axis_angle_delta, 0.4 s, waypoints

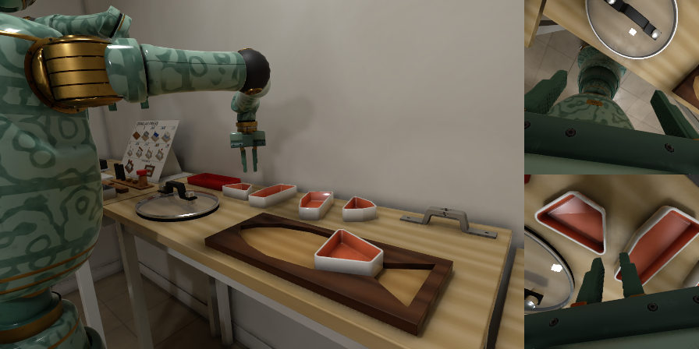R 566 -278 107, -1 0 -100, 42 -91 0, 22. L 348 -18 331, 0 0 -100, 0 -100 0, 110. Base. Camera -314 -704 309, 89 39 -23, 39 -92 -7

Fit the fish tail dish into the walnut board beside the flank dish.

right position: 3.0 1.7 -4.2; rotation: -0.01 -0.05 -1.00 12.3
left position: 0.0 0.0 0.0
base: 0.0 0.0 0.0
